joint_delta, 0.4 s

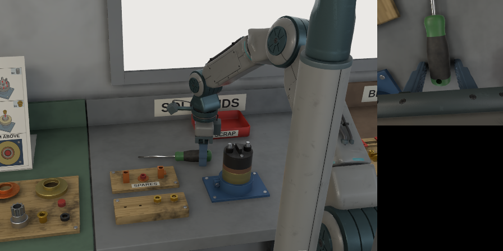R joints -7 48 19 84 -18 52 -54, 620 194 14, 0 0 -100, 100 -8 0, 47. Torso joints 496. Base. Camera -546 326 730, 88 -7 -47, -6 -100 3

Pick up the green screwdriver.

R500500500500500500500453 B500500500
